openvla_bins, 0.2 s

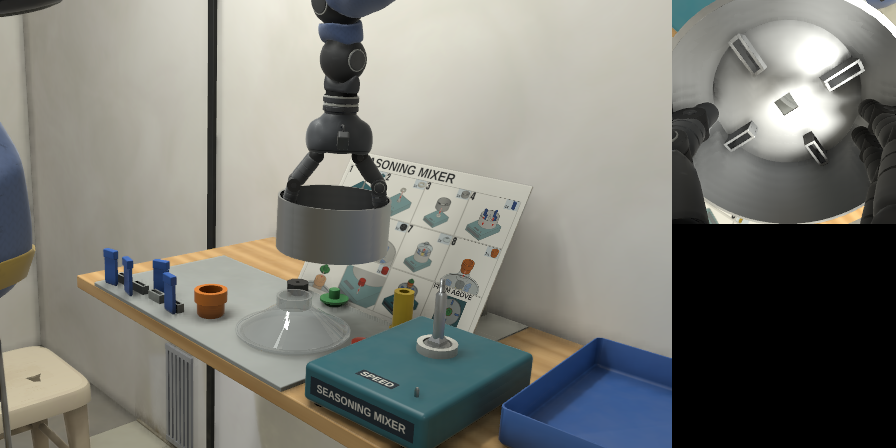R -1 -14 1274, -5 97 26, -100 -5 -2, 139, tips 0 -78 179, 15 84 179, -15 84 179. Base. Camera 523, 5 -97 -25

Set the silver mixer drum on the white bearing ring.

151 127 99 128 122 125 255 128 128 128 128 129 128 128 129 128 128 128 128
